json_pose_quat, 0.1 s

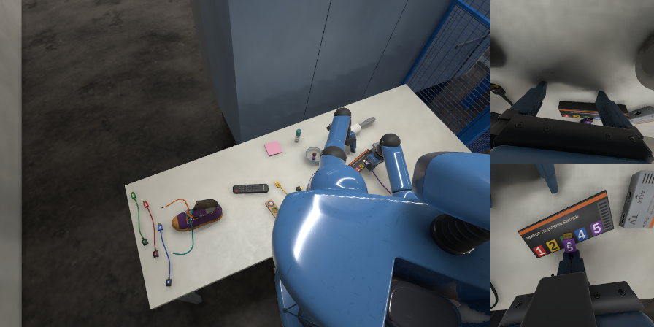R 569 16 33, 0 0 -100, 75 -66 0, 6. L 606 148 17, -31 -36 -88, 75 -66 0, 94. Base. Camera -246 296 1250, 44 22 -87, 38 -92 -4
{"right": {"position": [0.569, 0.016, 0.033], "rotation": [0.000, 0.910, 0.414, 0.002], "gripper": 0.006}, "left": {"position": [0.606, 0.148, 0.017], "rotation": [0.102, 0.882, 0.402, -0.225], "gripper": 0.094}, "base": [0.000, 0.000, 0.000]}

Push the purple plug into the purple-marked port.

{"right": {"position": [0.569, 0.016, 0.029], "rotation": [0.001, 0.910, 0.414, 0.000], "gripper": 0.000}, "left": {"position": [0.612, 0.151, 0.024], "rotation": [0.102, 0.881, 0.402, -0.226]}, "base": [0.000, 0.000, -0.001]}
